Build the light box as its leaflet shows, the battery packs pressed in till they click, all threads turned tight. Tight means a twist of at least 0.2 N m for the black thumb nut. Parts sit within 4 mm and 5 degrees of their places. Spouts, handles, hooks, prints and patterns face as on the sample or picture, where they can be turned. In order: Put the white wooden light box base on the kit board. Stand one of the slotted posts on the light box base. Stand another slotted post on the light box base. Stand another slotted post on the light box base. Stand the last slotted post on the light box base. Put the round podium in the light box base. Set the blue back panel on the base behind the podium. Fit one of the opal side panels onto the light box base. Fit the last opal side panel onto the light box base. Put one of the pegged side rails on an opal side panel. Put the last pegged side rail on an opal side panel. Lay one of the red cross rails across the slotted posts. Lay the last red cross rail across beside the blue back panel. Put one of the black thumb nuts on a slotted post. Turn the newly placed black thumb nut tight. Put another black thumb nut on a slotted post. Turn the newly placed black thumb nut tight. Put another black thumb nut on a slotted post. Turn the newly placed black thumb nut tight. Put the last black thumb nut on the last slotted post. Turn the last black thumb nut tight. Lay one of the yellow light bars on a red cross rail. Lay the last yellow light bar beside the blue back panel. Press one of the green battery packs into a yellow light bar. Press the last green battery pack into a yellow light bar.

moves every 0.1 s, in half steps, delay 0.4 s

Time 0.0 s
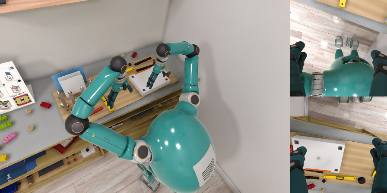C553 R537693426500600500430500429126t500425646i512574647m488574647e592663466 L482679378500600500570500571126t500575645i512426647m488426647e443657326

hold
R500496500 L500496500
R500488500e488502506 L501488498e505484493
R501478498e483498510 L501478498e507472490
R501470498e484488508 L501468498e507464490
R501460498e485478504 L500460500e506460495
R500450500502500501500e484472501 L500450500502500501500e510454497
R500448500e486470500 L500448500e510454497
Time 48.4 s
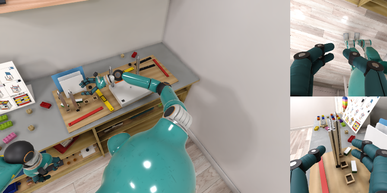C553 R422703410409528471470503595051t500465646i512534647m488534646e547693407 L417689288500600500571500571016t500517645i512484647m488483646e400625215

hold
hold
hold
hold
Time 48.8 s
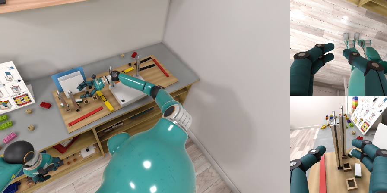C553 R419708408413525458457502590051t500465646i512534647m488534646e538698403 L417689288500600500571500571016t500517645i512484647m488483646e400625215

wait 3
R488504488504498502500t500505500i500495500m500495500
R475508476
R470508474503498503500t500505500i500495500m500495500
R472506479t500505500i500495500m500495500
R474506484502500501500t500505500i500495500m500495500
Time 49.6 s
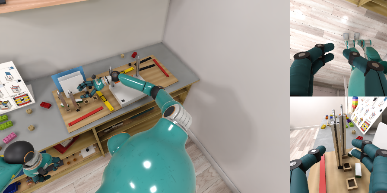C553 R419709408413525458457502590051t500465646i512534647m488533646e538698403 L417689288500600500571500571016t500517645i512484647m488483646e400625215

R475508487t500504499i500497499m500497499
R479508489t500517495i500487497m500488497
R481506489t500506498i500495499m500496499
R489502495t500515495i500488497m500489497
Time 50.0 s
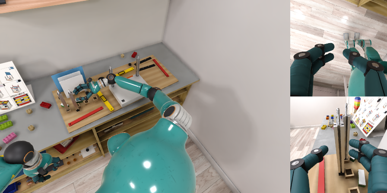C553 R413711404413524457456500590041t500470646i512528647m488528647e533699401 L417689288500600500571500571016t500517645i512484647m488483646e400625215

R496500498t500492503i500505502m500504502
hold
Rt500489503i500507502m500506502
Rt500495501i500503500
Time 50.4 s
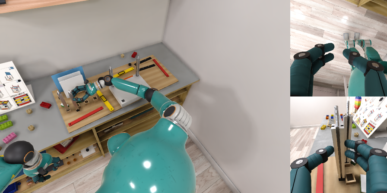C553 R408712401413524457456499590020t500482643i512519645m488520645e529700400 L417689288500600500571500571016t500517645i512484647m488483646e400625215

Rt500507500i500492500m500493500
Rt500504499i500497499m500498499
Rt500513496i500490497m500490497
Rt500505500i500495500m500495500
